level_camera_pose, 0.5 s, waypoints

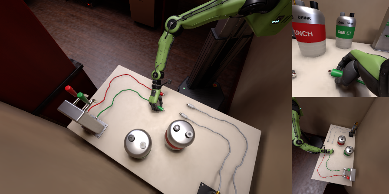R 70 839 330, 33 87 -37, -60 -11 -79, 21, tips 15 26 125, 24 62 126, 6 62 126, -10 40 67. Base. Camera 856, -2 90 44, 100 3 0
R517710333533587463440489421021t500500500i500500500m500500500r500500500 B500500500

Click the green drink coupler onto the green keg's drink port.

R518710333533587464440489421003t503531488i498484494m499486493r500500496
